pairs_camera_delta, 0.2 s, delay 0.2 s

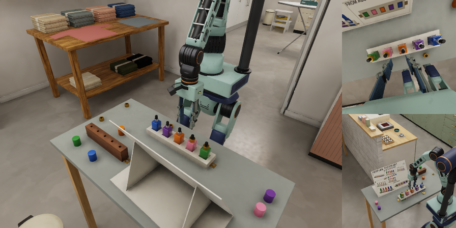R 66 27 925, -2 82 57, -77 -38 52, 46. Base. Camera 701, 2 -81 -58

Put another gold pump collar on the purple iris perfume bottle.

position x=-43 y=-20 z=+85 rotation rx=+0.2 ry=+0.0 rz=+0.0
